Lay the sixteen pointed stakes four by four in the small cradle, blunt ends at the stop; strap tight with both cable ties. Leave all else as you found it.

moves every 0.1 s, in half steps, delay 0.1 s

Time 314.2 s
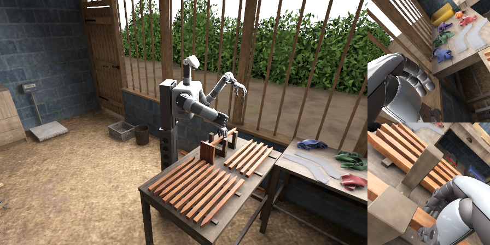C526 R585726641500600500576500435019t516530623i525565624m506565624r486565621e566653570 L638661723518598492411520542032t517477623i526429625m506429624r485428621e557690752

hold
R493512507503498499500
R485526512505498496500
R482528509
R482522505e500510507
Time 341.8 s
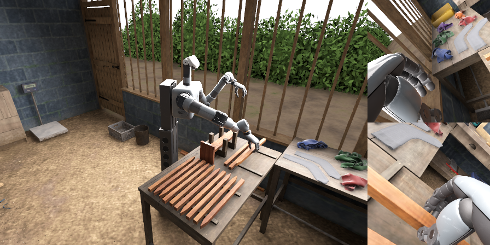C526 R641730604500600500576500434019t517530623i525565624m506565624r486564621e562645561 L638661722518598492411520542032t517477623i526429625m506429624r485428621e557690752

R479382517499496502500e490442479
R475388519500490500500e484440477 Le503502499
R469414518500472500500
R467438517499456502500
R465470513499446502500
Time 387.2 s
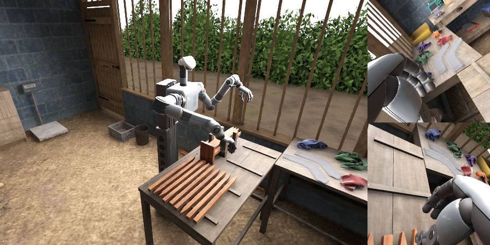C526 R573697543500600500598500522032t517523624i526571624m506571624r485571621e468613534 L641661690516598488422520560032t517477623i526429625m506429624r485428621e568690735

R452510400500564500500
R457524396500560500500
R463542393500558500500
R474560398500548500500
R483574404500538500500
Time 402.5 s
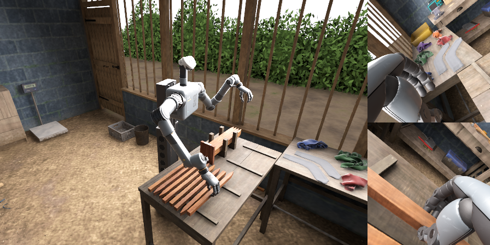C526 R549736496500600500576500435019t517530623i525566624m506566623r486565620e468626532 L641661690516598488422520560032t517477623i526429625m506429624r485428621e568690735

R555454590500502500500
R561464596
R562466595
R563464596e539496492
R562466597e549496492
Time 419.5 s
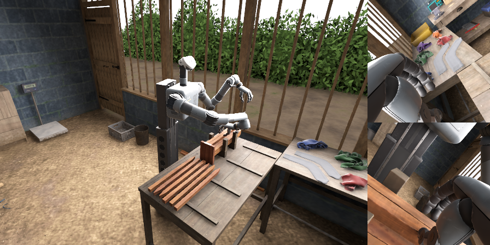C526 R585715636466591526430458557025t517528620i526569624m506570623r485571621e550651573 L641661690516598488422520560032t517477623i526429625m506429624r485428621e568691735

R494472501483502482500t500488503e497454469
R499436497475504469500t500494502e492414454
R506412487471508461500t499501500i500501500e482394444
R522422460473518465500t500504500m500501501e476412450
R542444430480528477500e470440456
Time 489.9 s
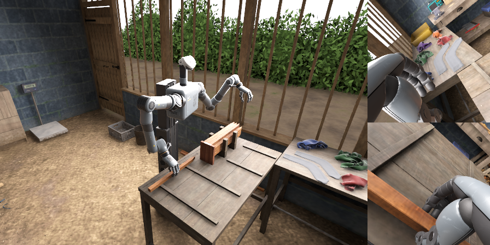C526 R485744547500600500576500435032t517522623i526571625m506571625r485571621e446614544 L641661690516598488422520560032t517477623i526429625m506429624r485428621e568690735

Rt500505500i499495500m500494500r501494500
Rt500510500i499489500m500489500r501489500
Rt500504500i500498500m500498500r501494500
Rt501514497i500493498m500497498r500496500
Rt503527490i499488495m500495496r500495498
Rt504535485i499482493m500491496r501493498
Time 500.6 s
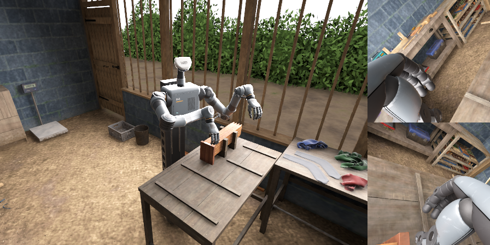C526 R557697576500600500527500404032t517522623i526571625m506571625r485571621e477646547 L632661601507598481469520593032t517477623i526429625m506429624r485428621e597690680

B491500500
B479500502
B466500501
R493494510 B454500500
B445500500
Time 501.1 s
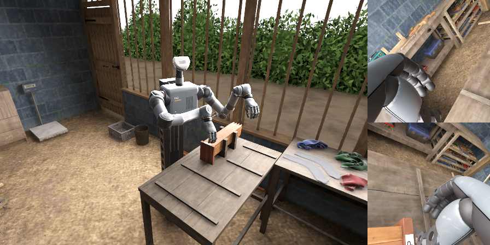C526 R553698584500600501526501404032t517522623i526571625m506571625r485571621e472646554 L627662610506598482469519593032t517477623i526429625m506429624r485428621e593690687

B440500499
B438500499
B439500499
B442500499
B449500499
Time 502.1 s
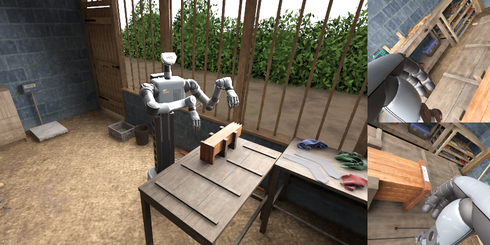C526 R528697630500600500526500403032t517522623i526571625m506571625r485571621e447646600 L602661655507598481469520593032t517477623i526429625m506429624r485428621e568690732

B501500522
R502500501 L501500503 B500500535
L501498510 B500500545
L501498510 B500500554
R502500501 B500500562
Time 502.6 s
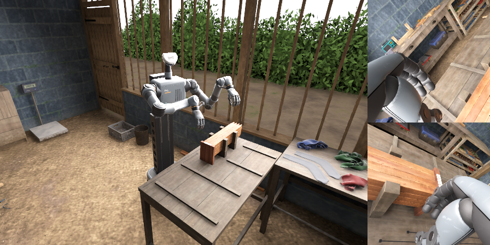C526 R538697637500600500537500407032t517522623i526571625m506571625r485571621e458646599 L609661670509598482459520589032t517477623i526429625m506429624r485428621e566690742

B500500569
R500500500 L500500500 B500500574
B500500577
R499498504 B500500579
B500500578
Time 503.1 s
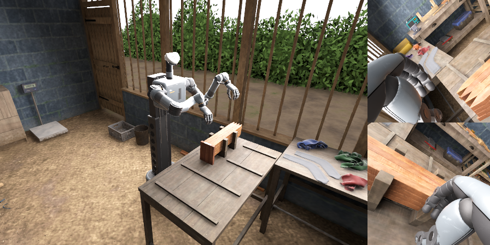C526 R556697660500600500560500420032t517522623i526571625m506571625r485571621e488646602 L615661711513598485437520575032t517477623i526429625m506429624r485428621e555690768

B500500575
B500500571
B500500566
B500500558
B500500549
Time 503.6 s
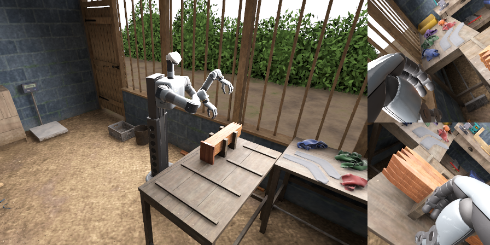C526 R567697687500600500580500439032t517522623i526571625m506571625r485571621e518646614 L610661753517598489419520555032t517477623i526429625m506429624r485428621e536690791

R499500497 L499500497 B500500538
B500500528
L501498496 B500500516
R498500496 L501498496
R499500497
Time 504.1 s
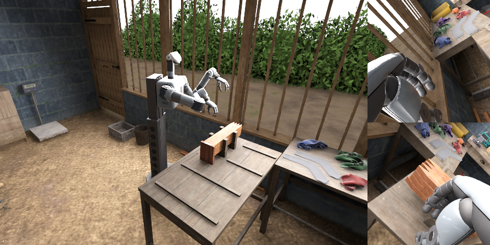C526 R569697699500600500586500449032t517522623i526571625m506571625r485571621e530646622 L605661769518598491413520545032t517477623i526429625m506429624r485428621e525690801

hold
hold
L500500500
hold
hold
Lt500501500i500499500
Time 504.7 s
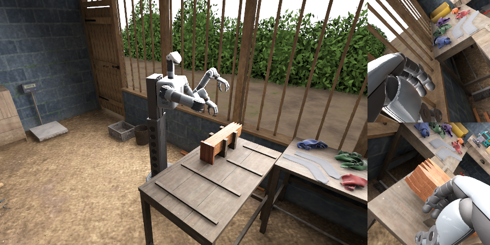C526 R569697699500600500586500449032t517522623i526571625m506571625r485571621e530646622 L605661768518598491413520546032t517477623i526429625m506429624r485428621e526690800

Lt500506501i501493501m500506497r500502499
Lt500517502i502481502m500520484r501516491
Lt500526500i502472500m500524468r502529473
Lt501527498i503474498m500519460r502528455
Lt501520497m500509471r500514459
Lm500503485r500503475
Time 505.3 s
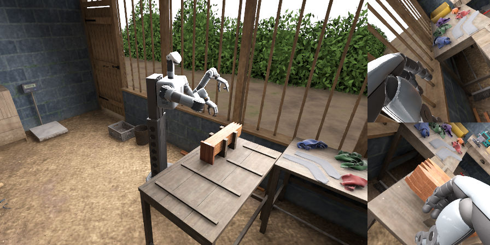C526 R569697699500600500586500449032t517522623i526571625m506571625r485571621e530646622 L605661768518598491413520546058t517502624i528401626m506454593r487457594e526690800

Lt500505499m500501494r500500490
Lm500500496r500500495
Ri500501500
Rt500495501i501507501m500494497r500498499 Lm500500498r500500499
Rt500483502i502519502m500480483r501484490
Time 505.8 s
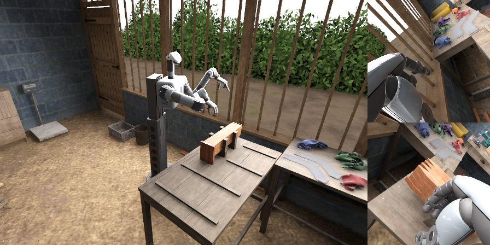C526 R569697699500600500586500449032t517522623i526571625m506571625r485571621e530646622 L605661768518598491413520546071t517513622i529395624m506456576r487459567e526690800

Rt500473501i503525501m500475467r502473474
Rt500471498i502523499m500481459r502473456
Rt500480496i502517497m500492469r500486459
Rm500498486r500496473
Rm500499494r500499491
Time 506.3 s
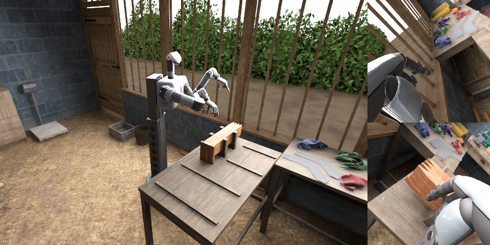C526 R569697699500600500586500449065t517491623i529601625m506544581r487540578e530646622 L605661768518598491413520546071t517513622i529395624m506456575r487460567e526690800

Rm500500497r500500496
hold
hold
hold
R499504502503498499500e494520498
R497506505506496499500e487538494
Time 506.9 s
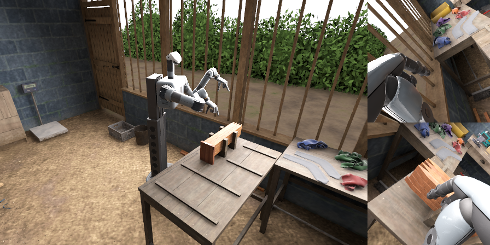C526 R569697699500600500586500449070t517487622i529604624m506544575r487540567e530646622 L605661768518598491413520546071t517513622i529395624m506456575r487460567e526690800

R495508504506496499500e483548496
R496510502507498497500e479556495
R496512499508498496500e470568494
R494514494509500497500e458580494
R493516488509502497500e449586497
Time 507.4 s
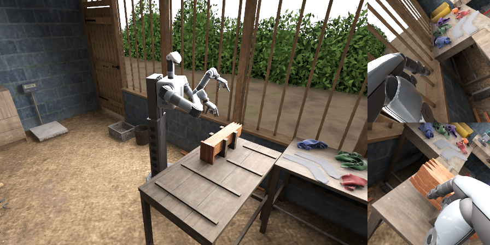C526 R568700699502600506587502451070t517487622i529604624m506544575r487540567e525660620 L605661768518598491413520546071t517513622i529395624m506456575r487460567e526690800

R493518478508506496500e441588501
R492518468505510496500e433586503
R489520459503512495500e424584509
R483526450501514496500e416580511
R479530442498518499500e413570514
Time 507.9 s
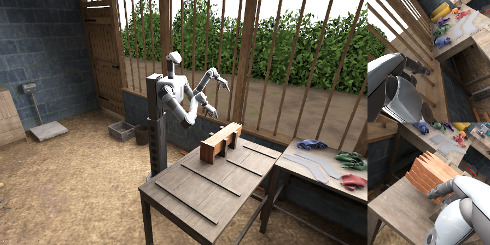C526 R567704693505599513584502445070t517487622i529604624m506544575r487540567e508684621 L605661768518598491413520546071t517513622i529395624m506456575r487460567e526690800

R473530436496520502500e413560519
R467530434492520504500e413552521
R463530437489520505500e418542522
R462530441489520505500e425534522
R464526447491518506500e433526520
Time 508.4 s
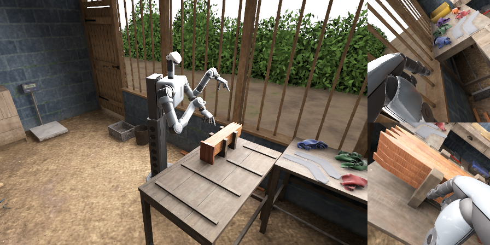C526 R559712675505600507572502431070t517487622i529604624m506544575r487540567e484699626 L605661768518598491413520546071t517513622i529395624m506456575r487460567e526690800

R467522456491514506500e446518516
R472516467494510506500e459512514
R481510478495508504500e473508511
R491506489496504502500
hold
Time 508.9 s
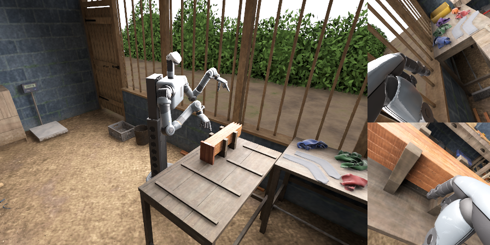C526 R550718664501600501563500423070t517487622i529604624m506544575r487540567e470704630 L605661768518598491413520546071t517513622i529395624m506456575r487460567e526690800

hold
hold
R494510484t500511502i500496501 L496508492502508501500t500493502i500504501
R487524465t500516501i499490501 L490518486503518502500t500488502i499510501
R480540443t500517497i499489501 L484526477503528502500t500486502i499511501
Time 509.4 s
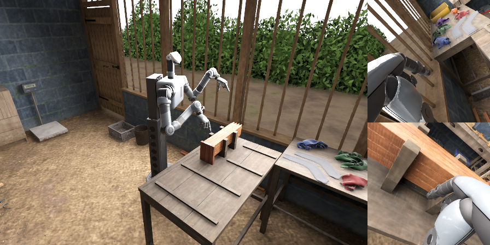C526 R550719662500600500563500422068t517489622i529603625m506544575r487540567e468704629 L605662768517598491414519548069t517512622i529396624m506456575r487460567e525690800

R478554429t500513492i499491499 L478534468505536503500i499512497
R473564422t500513485i499493494 L477540463507542504500t500494500i499511492
R469570424500500500500t500511487i499491489 L477544463507544504500i499512487e485498512
R466572432t500510492i499489485 L475546462507546504500i499511487e483490525
R469568443t500510498i499490489 L474546463507546504500t499499496i499511492e491492518
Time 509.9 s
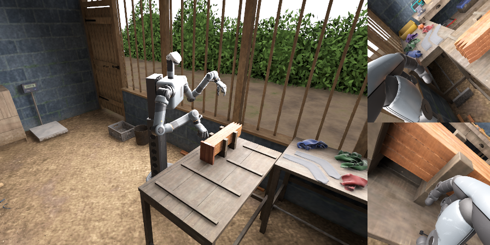C526 R543734644500600500563500422034t517514610i527585620m506544575r487540567e449698618 L599672759511599492435513575043t517496626i527417617m506456575r487460567e522692801

R476552460t500512500i499490494 L476546464507546504500t500494491i499510496
R485538473t500509500i499490498 L477544463507546504500t500489484i499509499
R493520486t500501499i499489499 L476544460507546504500t500490486i499511499e505482518
Rt500502500i499495500 L475544462507544504500t500491491i500505500e506476523
Rt500497500i500496500 L476542467507542504500t500490497i500505500
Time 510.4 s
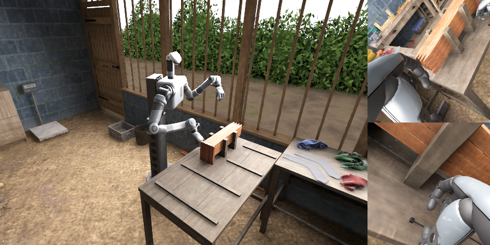C526 R538747634500600500563500422012t517527608i526568609m506544575r487540567e440692614 L592684749504600496473505596025t517486610i526433609m506456575r487460567e521689805

Rt500499500 L480536469504538505500t500489499
Rt500501500 L485528476502528504500t500489500
R500500500t500501499i500498499 L490518483503518502500t500498500i500502499
Rt501505498i500494497m500500497r500500498 L494508491502510501500t501496498i500508496m500500498r500500498
Rt500500499i500499500m500500499r500500499 Lt499500500i500499500m500499500r500500499
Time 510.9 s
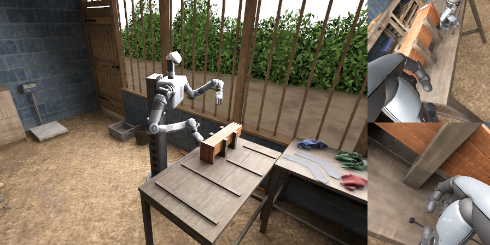C526 R538747634500600500563500422011t517527608i526564609m506544575r487540567e440692614 L587693742500600500503500600009t517472608i525438609m506456575r487460567e524687805

Rt500503499i500498499m500500499r500500499 Lt500497500i500498501m500500501r500500501
Rt499500501i500504502m500500502r500500501 Lt500497499i500501500m500500501r500500501
Rt500500501 Lt500499500i500499501
R502504501m500500501 Lt500497499i500502499
R505508503 Lt500500501i500497501
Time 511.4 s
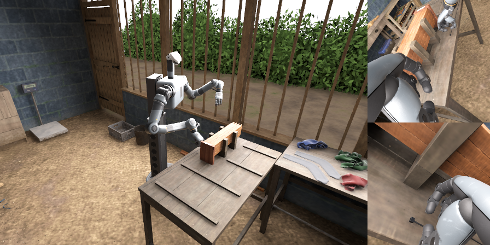C526 R538747634500600500563500422008t517529607i525563609m506544575r487540566e440692615 L587693741500600500505500600005t518469606i525441608m506456575r487460567e525687805

R507508504
R505508503
R506510502
R506510502
R505508503e509502497
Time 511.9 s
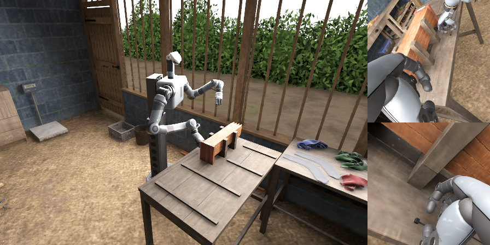C526 R539749635500600500563500422009t517529607i526564609m506544575r487540567e441693616 L587693741500600500505500600006t518469607i525438609m506456575r487460567e525687805

R505508503
R506510502
R505510503
R503508502
R502508501
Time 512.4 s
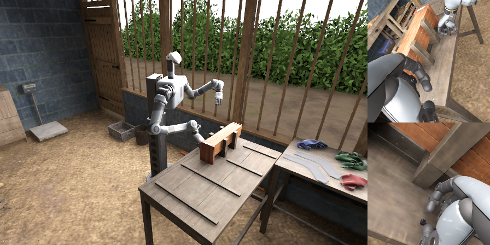C526 R541752635500600500563500422009t517529607i526564609m506544575r487540567e443694616 L587693741500600500505500600006t518469607i525438609m506456575r487460567e525687805

R502510501
R500510500
R500508500
R498508499
R500500500
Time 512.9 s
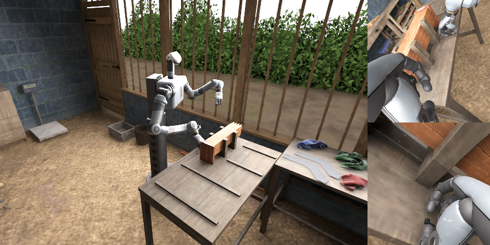C526 R541754636500600500563500422009t517529607i526564609m506544575r487540567e444695616 L587693741500600500505500600006t518469607i525438609m506456575r487460567e525687805

hold
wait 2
R498500499
hold
Rt500504500i500496500
Rt500505500i500495500
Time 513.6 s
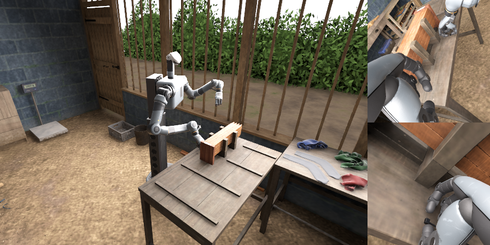C526 R541754636500600500563500422009t517529607i526564609m506544575r487540567e444695616 L587693741500600500505500600006t518469607i525438609m506456575r487460567e525687805

R500502500
Ri500495500
Ri500495500
Rt500501500i500495500
R500504500t500503500i500495500
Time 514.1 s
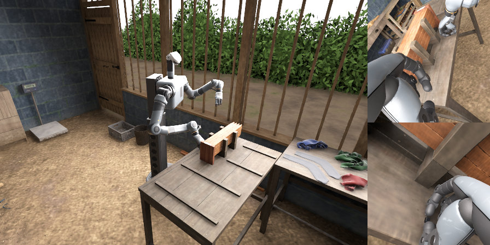C526 R541754635500600500563500422000t517534607i525557609m506544575r487540567e444695616 L587693741500600500505500600006t518469607i525438609m506456575r487460567e525687805

Ri500495500
R498502499t500500499i500499500
Rt501502499i500498498m500500497r500500498
Rr500500497
Rt501505499i500497498m500500497
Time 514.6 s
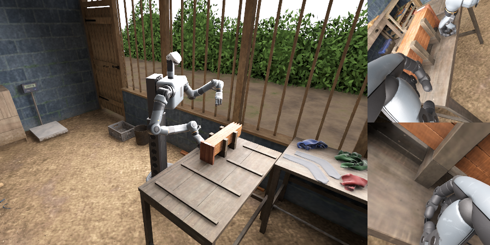C526 R541754635500600500563500422000t517534607i525554609m506544574r487540566e444695616 L587693741500600500505500600006t518469607i525438609m506456575r487460567e525687805

Rm500500497r500500497
R500502500m500500497r500500497
Rm500500497
Rm500500497r500500497
hold
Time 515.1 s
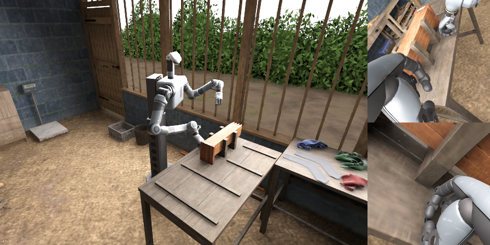C526 R541754636500600500563500422000t517535607i525554608m506544569r487540561e444695616 L587693741500600500505500600006t518469607i525438609m506456575r487460567e525687805

Rm500500497r500501498
hold
R502496501
R504480505r500501499
R513460513503500499500
R527446528508498498500
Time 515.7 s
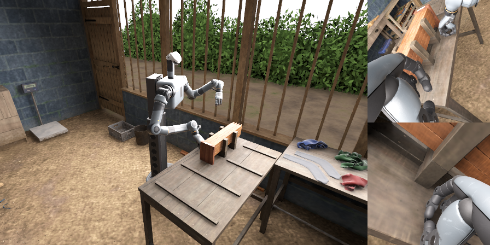C526 R541752636500600500563500422000t517535607i525554609m506544566r487542559e444695616 L587693741500600500505500600006t518469607i525438609m506456575r487460567e525687805

R540438544512498496500
R552434559519496493500e549520516
R559432566523496491500e557520519
R557428565526496491500
R554420560526494491500
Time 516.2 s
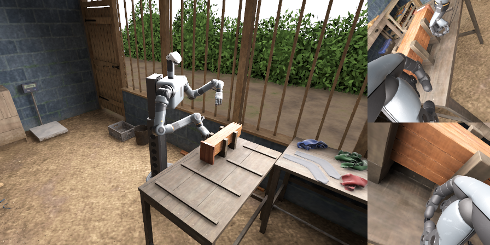C526 R553735649505599514565508425000t517535607i525554609m506544566r487542558e454700620 L587693741500600500505500600006t518469607i525438609m506456575r487460567e525687805

R545410552528494490500
R539404543528494490500e548508518
R534400535528494490500e549504516
R529400529528494490500e548504518
R524408526526496491500
